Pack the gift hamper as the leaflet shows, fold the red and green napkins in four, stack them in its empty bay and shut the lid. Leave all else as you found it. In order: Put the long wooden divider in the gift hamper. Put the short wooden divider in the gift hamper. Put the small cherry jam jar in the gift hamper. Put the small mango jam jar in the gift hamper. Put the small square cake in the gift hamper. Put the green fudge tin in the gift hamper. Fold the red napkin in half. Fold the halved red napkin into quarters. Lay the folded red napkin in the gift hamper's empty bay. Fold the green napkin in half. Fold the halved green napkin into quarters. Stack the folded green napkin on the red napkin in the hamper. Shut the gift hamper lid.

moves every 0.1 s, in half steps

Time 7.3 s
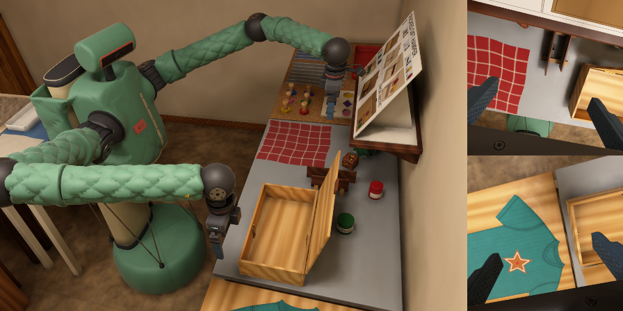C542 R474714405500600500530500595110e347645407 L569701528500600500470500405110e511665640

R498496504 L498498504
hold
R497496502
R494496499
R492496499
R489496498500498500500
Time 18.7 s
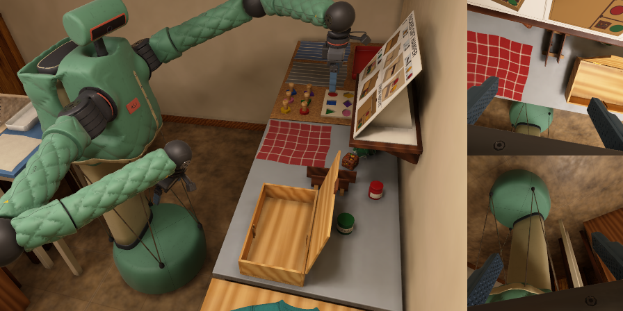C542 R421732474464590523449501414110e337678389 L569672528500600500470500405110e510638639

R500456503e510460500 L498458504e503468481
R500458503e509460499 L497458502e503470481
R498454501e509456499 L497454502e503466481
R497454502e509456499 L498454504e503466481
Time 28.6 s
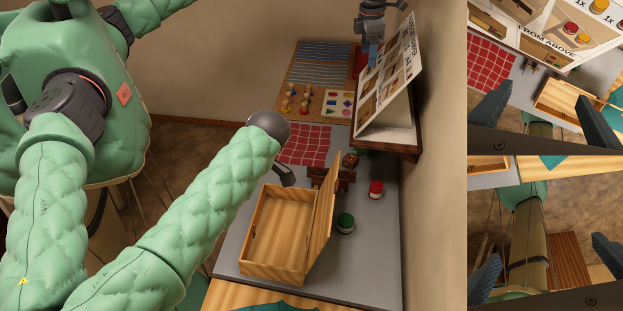C542 R481664394458590509482501402110e431608286 L586646506506600500494501400078e503585604

L463594527498506498493e496548526
L463592527499508496500e495542523
L461592526499508496494
L461592526499506496500
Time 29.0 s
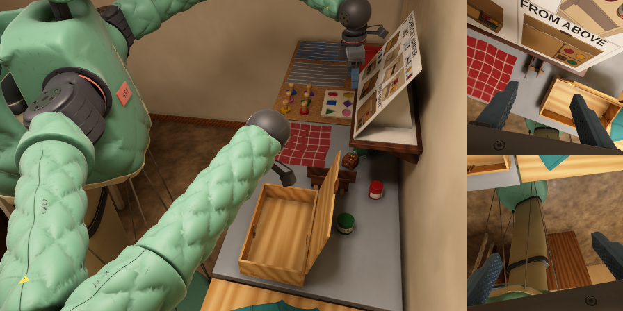C542 R481664394458590509482501402110e432608286 L579667511508600499488500401065e499594613

L464590523499506496495
L464594525500506498500
L462594524500508498500e495548515
L464590525499508496500e493542515
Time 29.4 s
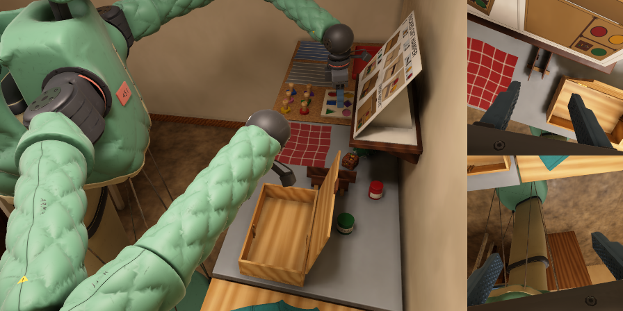C542 R481664394458590509482501402110e431608286 L571688516510599499483501401060e496604619

L462594524499506496500
L461594526498506498500
L464590525498508498500
L463594527499508496500
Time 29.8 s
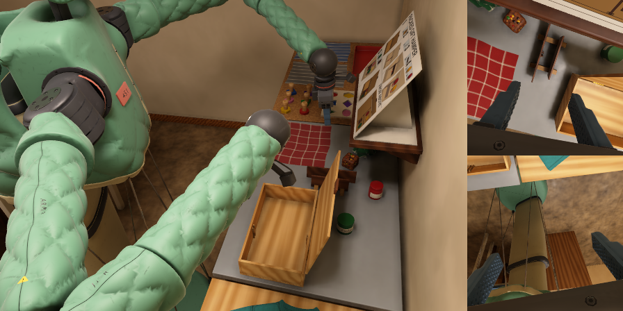C542 R481664394458590509482501402110e431608286 L564708521513599497478500402060e492613624

L464594525499506496500e492548508
L464590523499506496500e492544507
L462592524499508496500e490546508
L464592525499508496500
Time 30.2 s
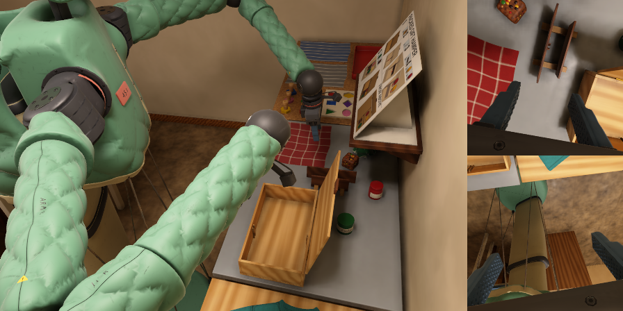C542 R481664394458590509482501402110e431608286 L556729526516599496473500404060e489623628

L464588523498506498500
L477550513
L490516506
L498498502
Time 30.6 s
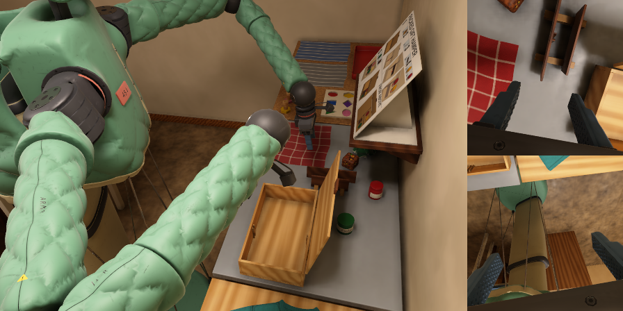C542 R481664394458590509482501402110e431608286 L553739528516599495471500404060e486629630

hold
hold
hold
L497496503
L497494505
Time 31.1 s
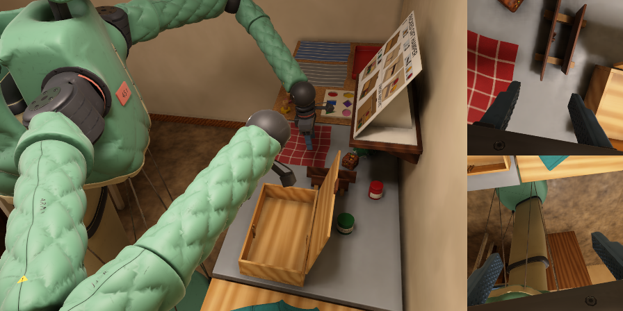C542 R481664394458590509482501402110e431608286 L553739528516599495471500404060e486629630

hold
hold
hold
L526528492497500493490
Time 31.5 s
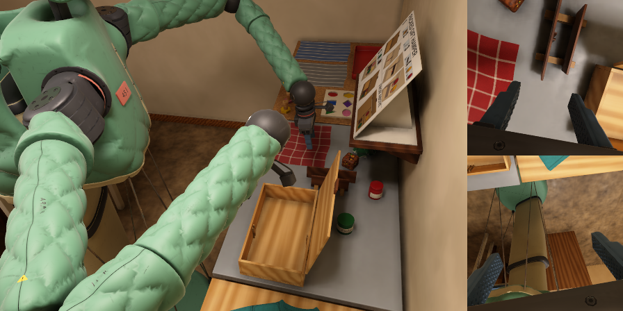C542 R481664394458590509482501402110e431608286 L553739528517598495471500404060e486629630

L557560484497502487481
L570576479495502485500
L572574479495500485490e534552446
L568574480495500485500e533554444
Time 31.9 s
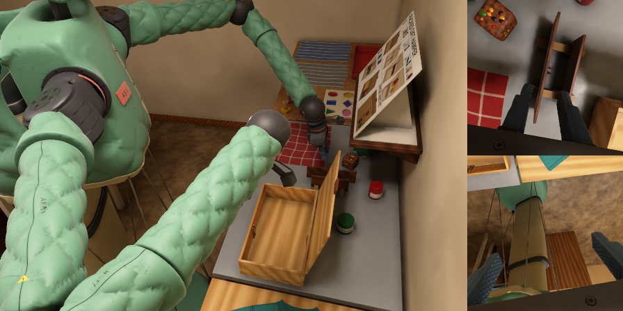C542 R482664394458590509482501402110e432608286 L568755524527596492470500405032e492638622

L565574482495500485500e529558445
L551572485496500489500e524558446
L537568490497500493500e522552447
L524556493
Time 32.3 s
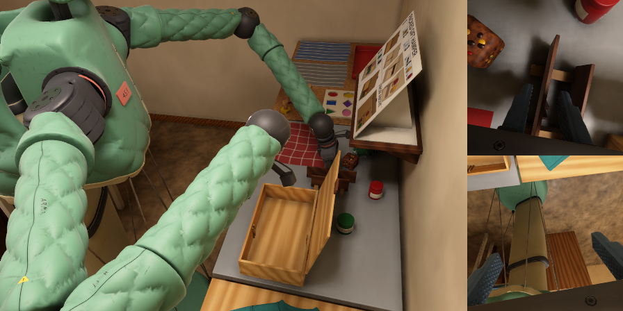C542 R481664394458590509482501402110e431608286 L579771521532594490470500405032e496649613

L515544497
L505520497
L500504502
hold
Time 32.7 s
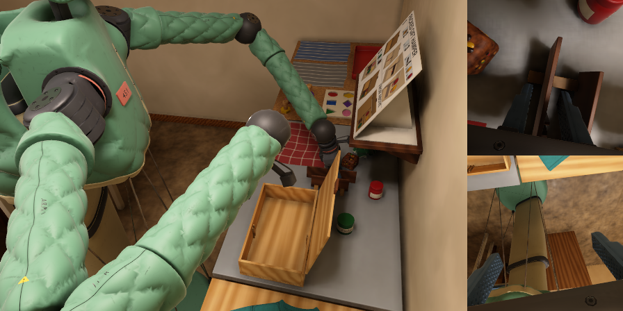C542 R481664394458590509482501402110e431608286 L580775520533594490470500405032e497652609

L497496503500500500468
hold
L498498502
hold
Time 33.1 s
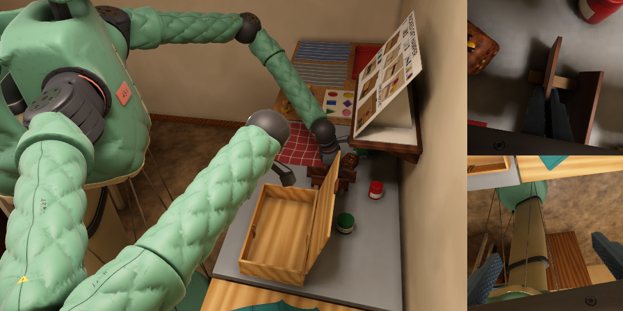C542 R481664394458590509482501402110e431608286 L580775520533594490470500405004e497652609

hold
hold
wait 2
L498476502
L494454501
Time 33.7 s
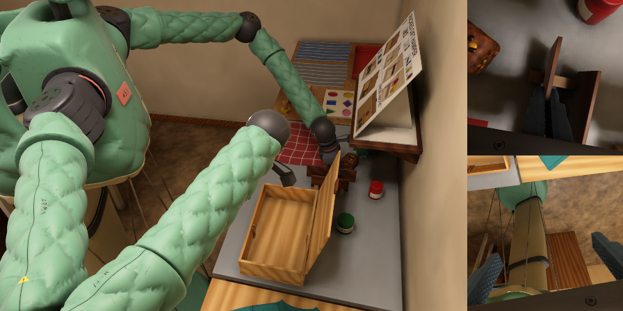C542 R481664394458590509482501402110e432608286 L580772520533594490470500405004e497652610

L474438496
L449436489
L432432483
L421434478500500502500
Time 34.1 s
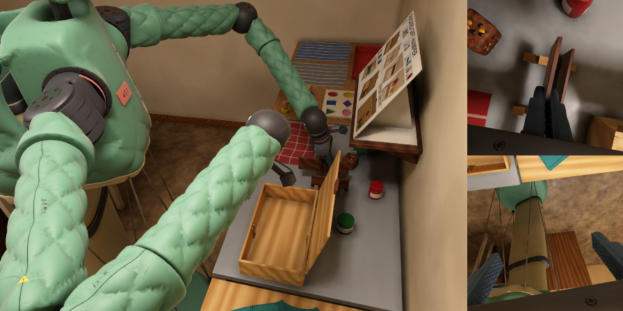C542 R481664394458590509482501402110e431608286 L569758517533594490470500405004e494645617

L416442473
L417446467502500502500
L416454461e507486495
L414460454501500504500
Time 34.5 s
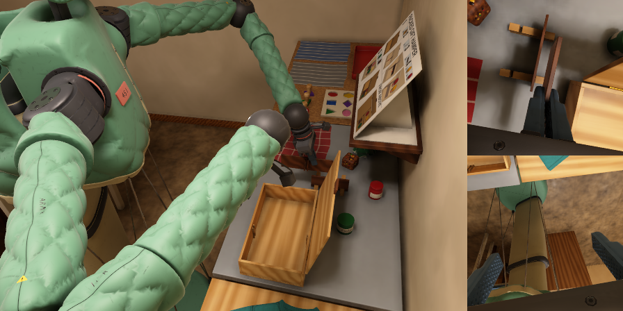C542 R481664394458590509482501402110e431608286 L551748509532594490470500405004e492641621

L416468447
L422476438
L424488428502500502500
L433498424
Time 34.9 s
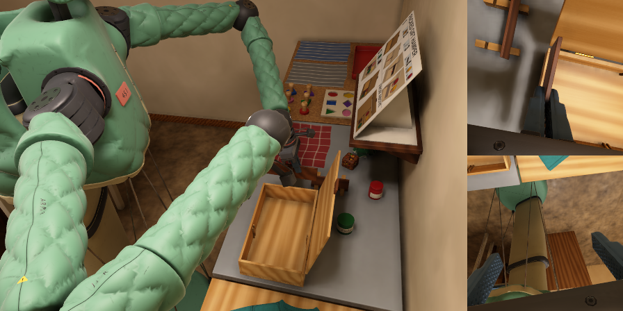C542 R481664394458590509482501402110e432608286 L535744495530595491470500404004e495642616

L441506415500500502500
L450512411499500504500
L459514407
L466518404
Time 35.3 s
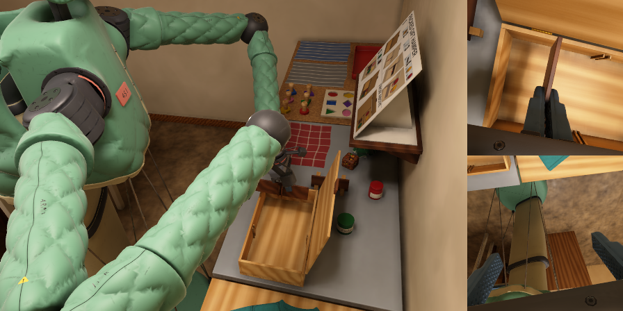C542 R481664394458590509482501402110e432608286 L525747475528596491470500404004e503650601

L476520405500500500500
L481520402500500502500e535530395
L487520401e532528392
L492516406e524530401
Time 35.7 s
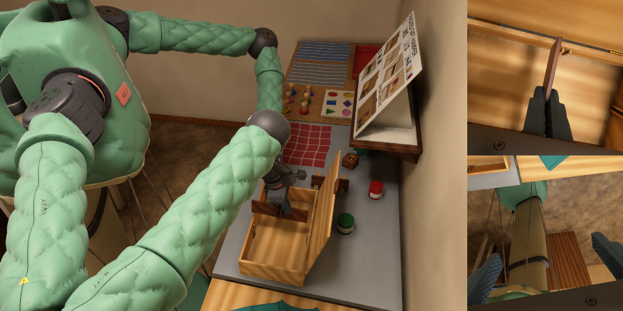C542 R481664394458590509482501402110e432608286 L522752454527596492471500404004e510657580

L495510441500500500500e512524435
hold
hold
L497496505
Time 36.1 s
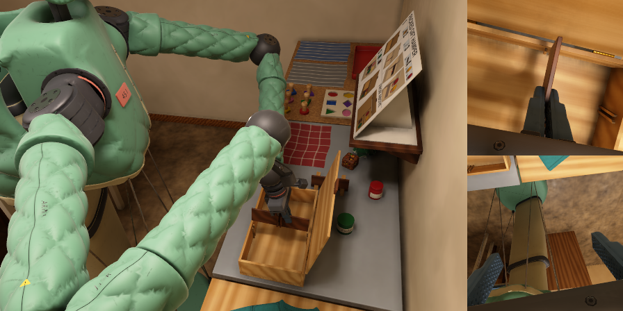C542 R481664394458590509482501402110e432607286 L522753449527596492471500404004e511659573

L497498503
L500504502
L501510504500502502500
L499516504
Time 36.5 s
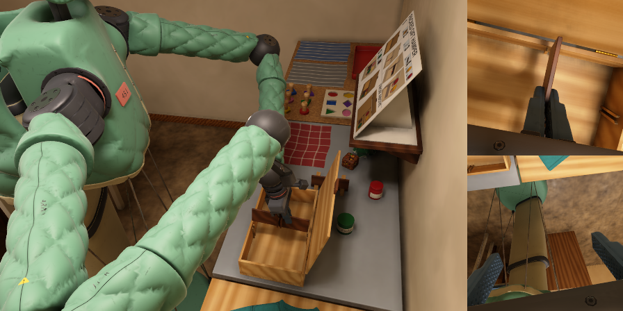C542 R481664394458590509482501402110e432608286 L522755449526596491470499405004e511660573

L500516502500500500500
L502510500
L504504501
L502504502497500493500
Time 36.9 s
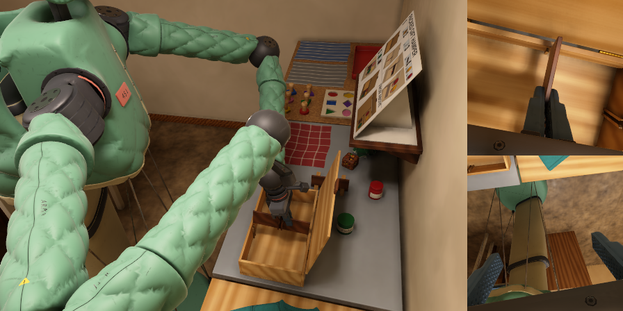C542 R481664394458590509482501402110e432607286 L523757449527596491470500405004e511661573

L498508502497500487500
L496514501496500489500
L496518501
hold
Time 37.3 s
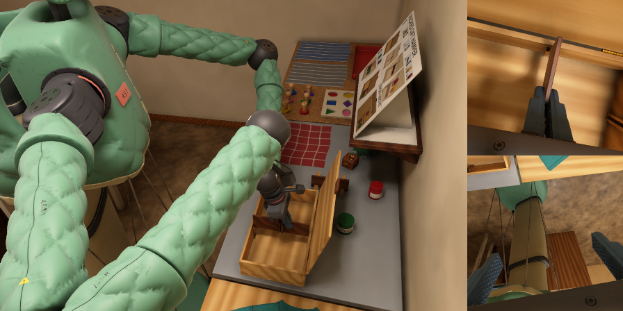C542 R481664394458590509482501402110e432608286 L523761449532594489470499405004e510664573

L498502502
hold
hold
L497510503
L495526503
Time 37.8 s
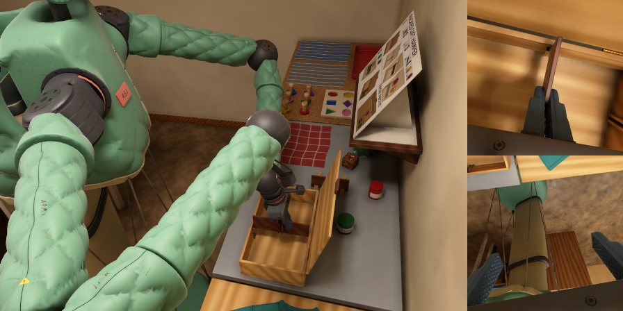C542 R481664394458590509482501402110e432608286 L523762449532594489470499405004e509665573

L495544503
L497552503
L500546502
L498530502
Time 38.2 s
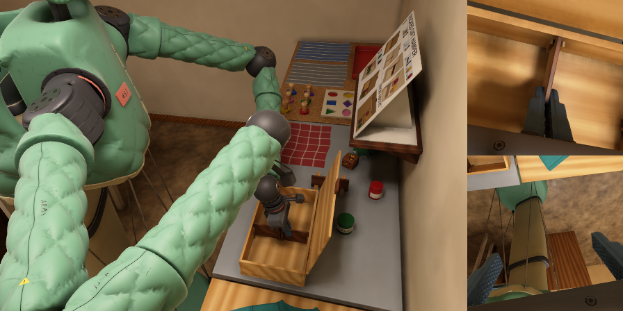C542 R481664394458590509482501402110e432608286 L523772449532594489470499404004e507671571

L497516503
hold
hold
hold
L498498502500500500521
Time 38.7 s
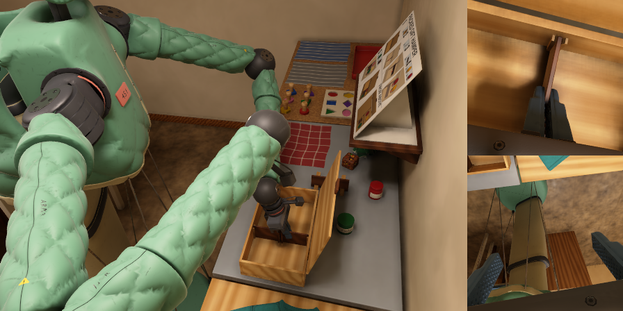C542 R481664394458590509482501402110e432607286 L522775449532594489470499404004e507672571

hold
hold
hold
hold
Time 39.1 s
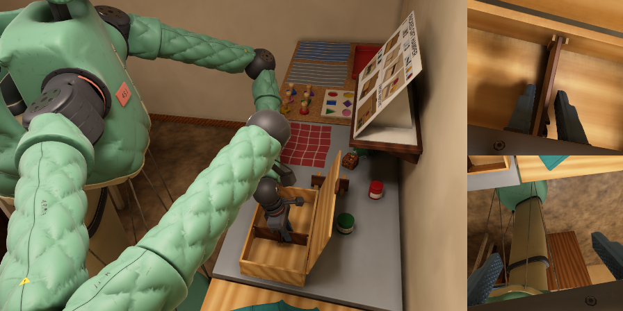C542 R481664394458590509482501402110e432608286 L522775449532594489471499404025e507672571

hold
L498478502
L498442502
L504426517502500500506
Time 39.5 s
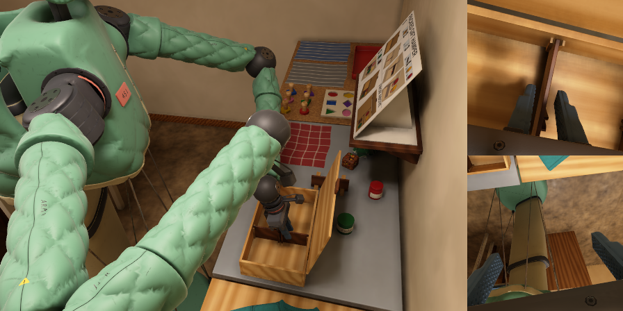C542 R481664394458590509482501402110e432608286 L522770449533594489470499404025e508669572

L513436542502500502500
L524452567501500504515
L530466585501500506500
L535470594503500507508
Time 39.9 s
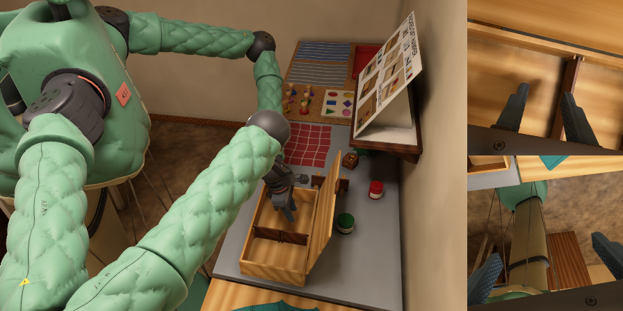C542 R481664394458590509482501402110e432607286 L527759461530595490470500405040e508659584

L538472598503500507500
L535472594503500507509
L535472594503500507500
L535472594503500507503
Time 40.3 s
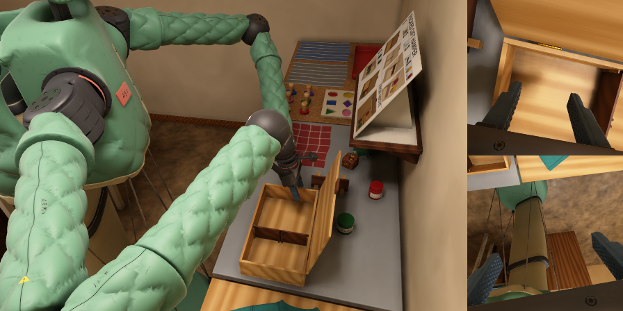C542 R481664394458590509482501402110e432608286 L535753482525597492470500405057e503649601

L536472596503500507500
L535472594503500507500
L535472594501500506500
L534472596503500507500
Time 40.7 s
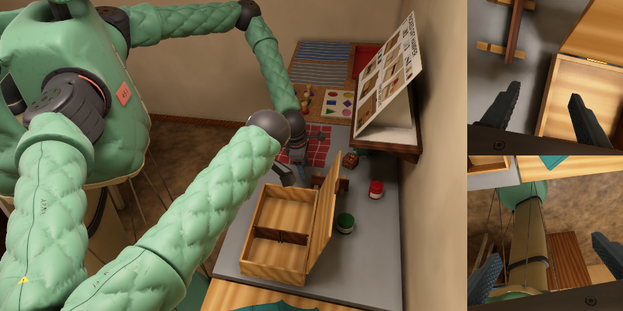C542 R481664394458590509482501402110e432608286 L543748502520598493470500405060e497640615

L536472596503500507500
L528476576
L512486538502500502500
L499496506
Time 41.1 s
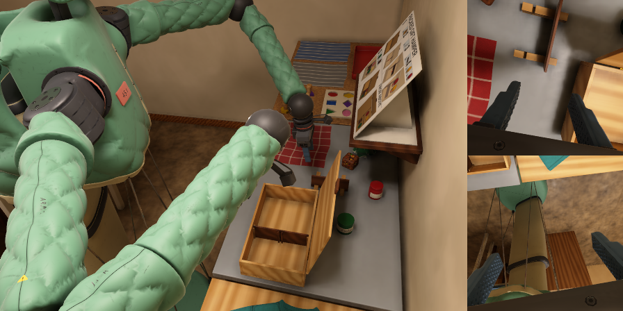C542 R481664394458590509482501402110e431608286 L549744517516598495470500405060e491635623

L498500500500500500500
hold
hold
L522524495497500493489e515516477
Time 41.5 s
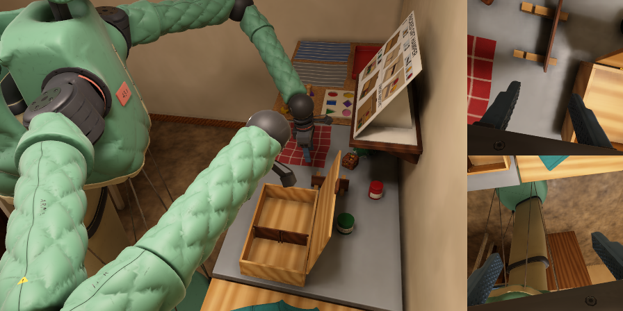C542 R481664394458590509482501402110e431608286 L549744517516599495470500405060e491635623

L548552486497500487479
L560566480496500483500
L557562482496500483482
L553564483495500485500
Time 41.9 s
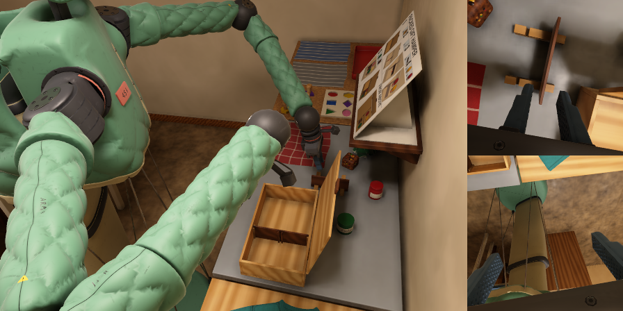C542 R481664394458590509482501402110e432608286 L561757513526596492470500405030e495643617

L549562484495498487500
L538560488
L526556493499500496500
L515546495
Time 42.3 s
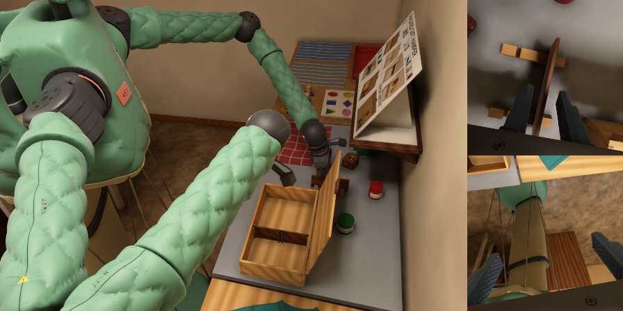C542 R481664394458590509482501402110e431608286 L569769510532594490471500404030e497653609

L511530498
L504514499
L500504500
hold
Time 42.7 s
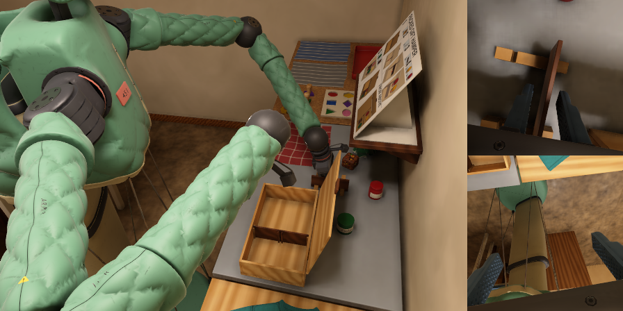C542 R481664394458590509482501402110e432608286 L572775510532594490470500404030e497655607

L498496502500500498470
hold
hold
hold
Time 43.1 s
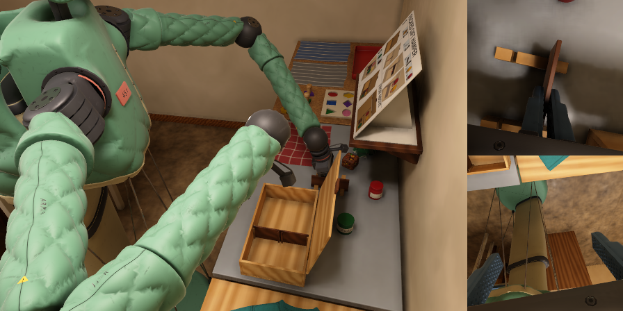C542 R481664394458590509482501402110e432608286 L572775510533594490470500404004e497656607

hold
hold
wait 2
L498476502
L493452503500498500500
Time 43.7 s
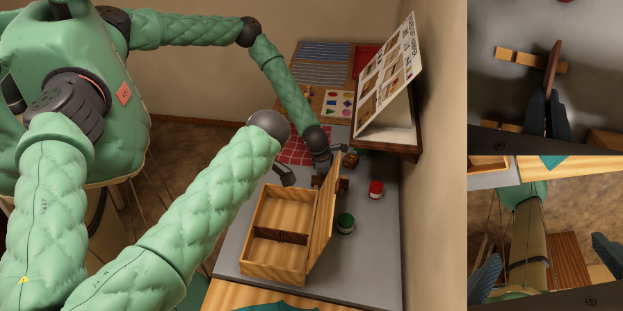C542 R481664394458590509482501402110e432608286 L572774510533594490470500404004e497655608

L476434507500488500500
L455430509500474500500e493476523
L439430497498462498500e492486519
L429436478498454498500
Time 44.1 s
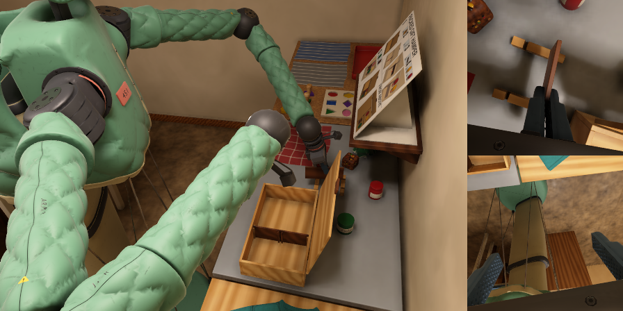C542 R481664394458590509482501402110e431608286 L564759510535594495488500401004e495649614

L422450462500448498500
L423462448500446498500
L428470437500448498500
L428476429500448498500
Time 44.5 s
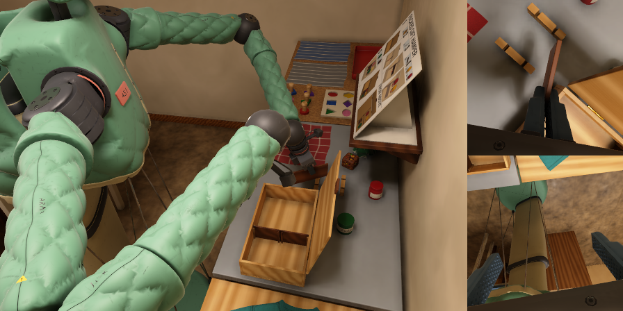C542 R481664394458590509482501402110e432608286 L548750499536593509526499404004e497655608

L428484427502450498500
L432488426502452498500
L434492420500454498500
L440496419500456498500
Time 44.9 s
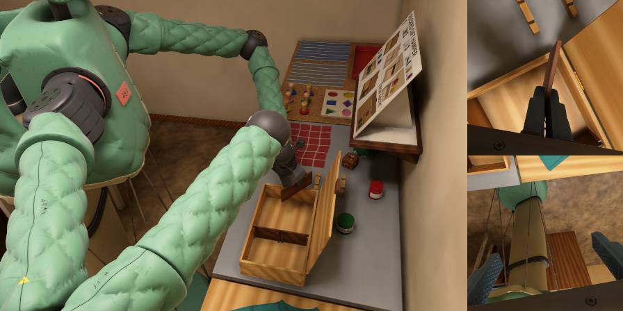C542 R481664394458590509482501402110e432607286 L533748483531592522559500419004e502665592

L441500415502458498500
L445500416502460498500e517546395
L448504413500462498500e529514388
L450506409500464498500e539484380
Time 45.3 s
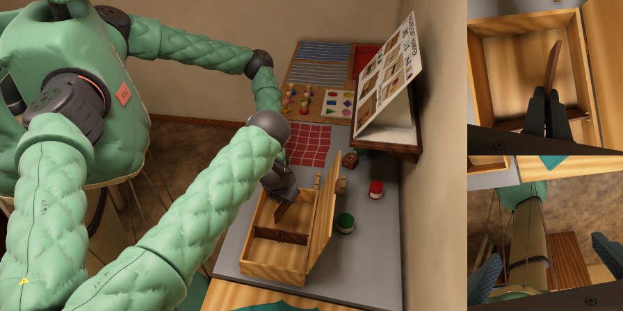C542 R481664394458590509482501402110e432608286 L521749463523592532581500441004e506674570

L454508410500464500500e537476377
L456510410500466500500e526484381
L459512409500468500500e519484377
L463512416500474500500e506498391
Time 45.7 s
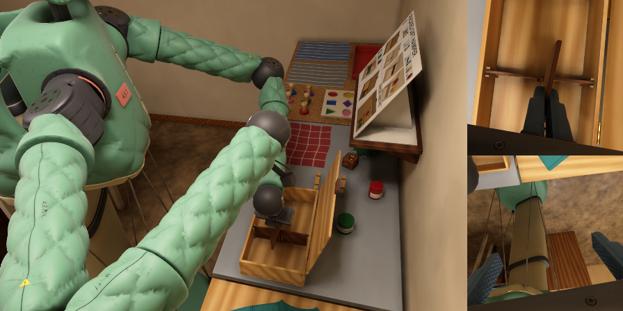C542 R481664394458590509482501402110e432607286 L513751446516591537592500461004e513669544

L477506448500484500500
L491500484
hold
L499498506
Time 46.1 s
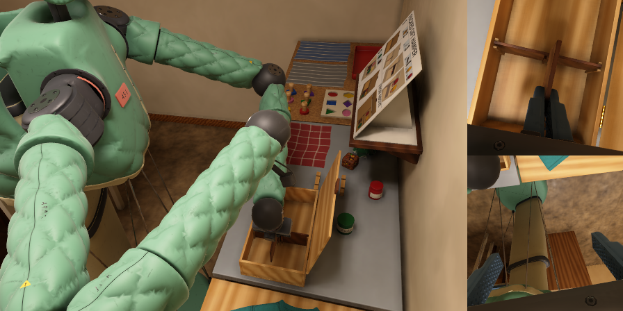C542 R481664394458590509482501402110e433607287 L510753436512591539595500470004e512670537

hold
hold
L498498498
hold
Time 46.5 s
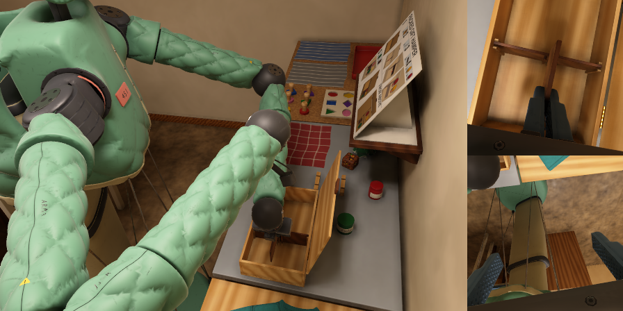C542 R481664394458590509482501402110e432607286 L510753436512591539595500470004e512670536

L498498502
L497498503
hold
hold
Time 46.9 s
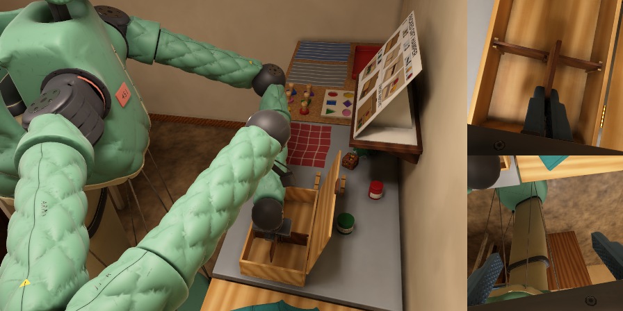C542 R481664394458590509482501402110e433607286 L510753436512591539595500470004e512670537

L500502502500498498500
L500508502
L500514502
L498516502
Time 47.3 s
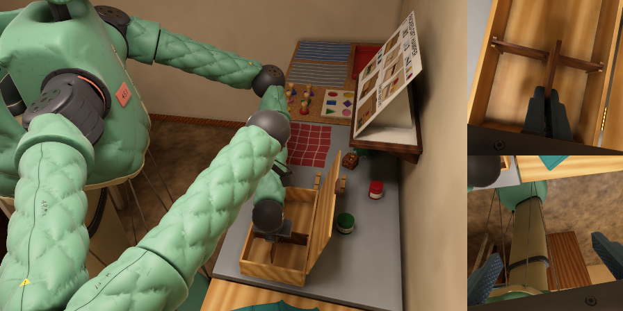C542 R481664394458590509482501402110e433607286 L510755436512591539596500471004e512671536

L497512497
L495504495498500500500
L496504499491500502500
L499510504487500503500
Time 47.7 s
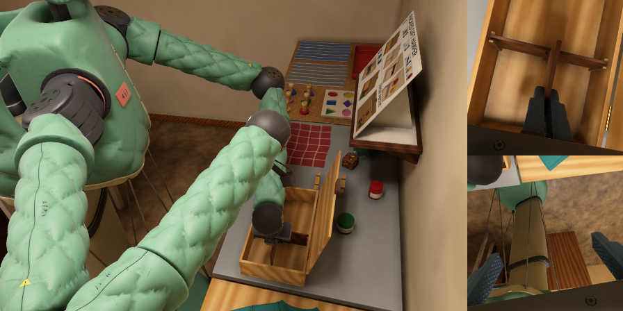C542 R481664394458590509482501402110e433607286 L510757435512592538596500471004e511673537

L499516504489500504500
L497516503
L498510502
hold
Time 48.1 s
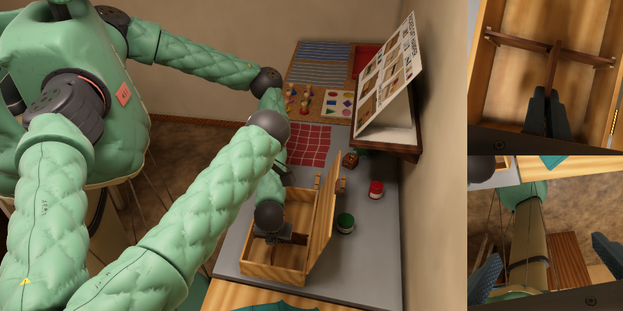C542 R481664394458590509482501402110e433607286 L510761436510594533596500471004e510675539

hold
hold
L497510503
L497526503
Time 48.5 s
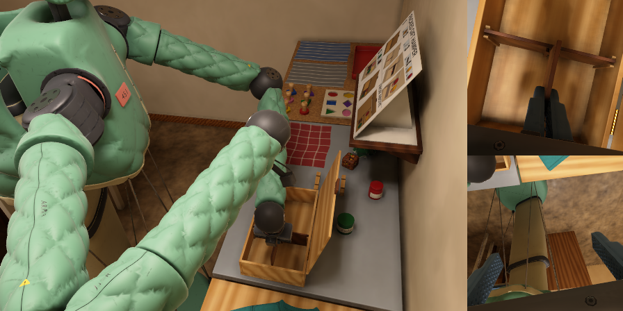C542 R481664394458590509482501402110e433607286 L510762436510594533596500471004e510675539

L499542504
L500550502
L498544502
L498532502
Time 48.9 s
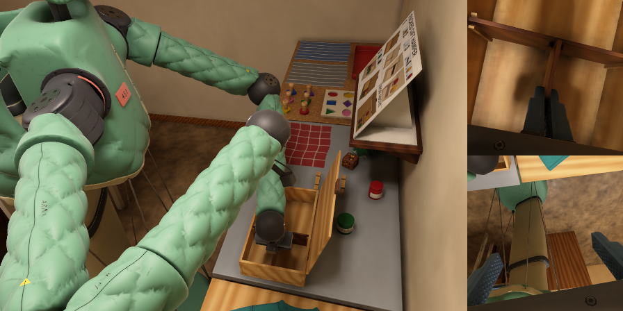C542 R481664394458590509482501402110e433607286 L510773436510594533596500471004e508679537

L498516502
hold
hold
hold
hold
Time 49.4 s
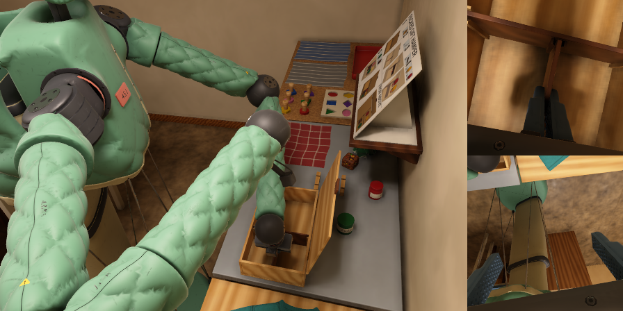C542 R481664394458590509482501402110e433607286 L510775436510594533596500471004e507680537

L500498502500500500521
hold
hold
hold
